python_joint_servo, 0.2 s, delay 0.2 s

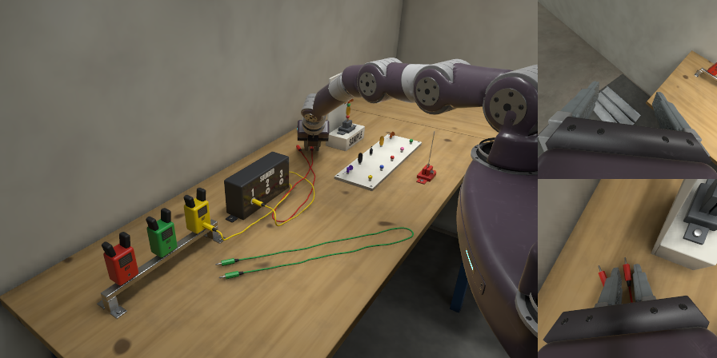R joints 42 96 -9 40 -46 30 -107, 499 -693 18, 12 -59 -80, -98 -19 0, 23. L joints 73 -8 56 123 -64 -53 -170, 301 421 232, 82 21 -53, 25 -97 0, 94. Torso joints 767. Base. Camera 288 582 622, 24 -84 -49, -97 -26 -2
right.servo_j([0.735, 1.675, -0.157, 0.697, -0.800, 0.525, -1.873])
right.gripper.move(0.023)
left.servo_j([1.270, -0.147, 0.978, 2.154, -1.111, -0.932, -2.975])
left.gripper.move(0.094)
torso.move(0.767)
base.move(0.000, 0.000, 0.000)

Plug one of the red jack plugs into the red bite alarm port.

right.servo_j([0.735, 1.683, -0.161, 0.686, -0.791, 0.531, -1.883])
right.gripper.move(0.000)
left.servo_j([1.268, -0.148, 0.978, 2.154, -1.109, -0.931, -2.974])
